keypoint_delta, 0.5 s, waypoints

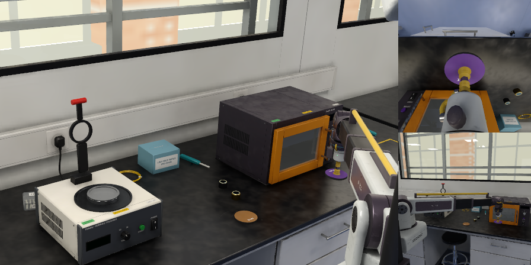R 520 841 1793, 0 100 0, -59 0 -81, 0. Camera 954, 2 37 93, 100 -6 0

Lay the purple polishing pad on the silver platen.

R411417465500501501500501501
